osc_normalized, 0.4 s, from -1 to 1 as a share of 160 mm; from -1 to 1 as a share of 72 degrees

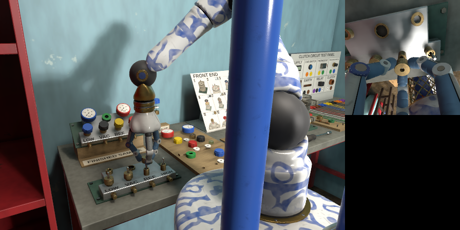R 365 193 71, 0 1 -100, -49 -87 -1, 20, tips 0 -20 146, 16 9 146, -14 8 146. Base. Camera -306 328 407, 91 -30 -29, -31 -95 -1

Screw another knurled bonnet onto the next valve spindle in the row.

[0.001, 0.002, -0.119, -0.002, 0.002, -0.065, 0.92, 0.000, 0.000, 0.000, 0.000, 0.000, 0.000, 0.000, 0.000, 0.000, 0.000, 0.000, 0.000]
